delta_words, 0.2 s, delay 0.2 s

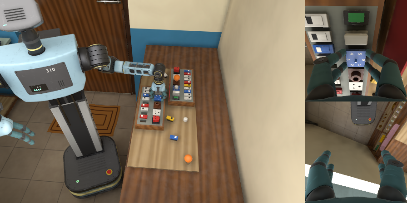R -505 705 412, 0 100 0, 95 0 30, 112, tips 19 -66 131, 19 66 131, -19 66 131, -19 -66 131. L 33 1061 949, -1 100 -2, 100 1 -9, 39, tips 18 27 130, 19 -28 131, -19 -28 131, -19 27 131. Base. Camera 1132, 0 76 65, 100 0 0

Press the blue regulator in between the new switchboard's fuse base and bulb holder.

R right 0t500500500i500500500m500500500 L right 0 tipaway 0 open 15t500510500i500490500m500490500r500511500
